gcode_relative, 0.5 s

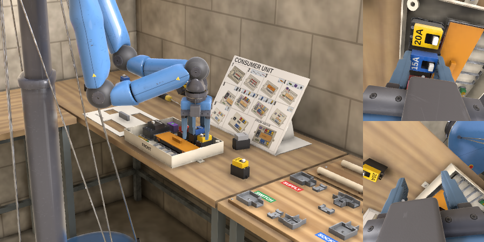R 416 -275 142, 0 0 -100, -98 19 0, 62. L 452 -52 75, 0 0 -100, -86 -51 0, 43. Base. Camera 196 -2025 850, 9 93 -35, 100 -10 0

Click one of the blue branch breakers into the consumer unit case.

T2 G91 G1 X3.2 Y1.1 Z-5.1 A-1.3 B2.1 C0.0 S33.5
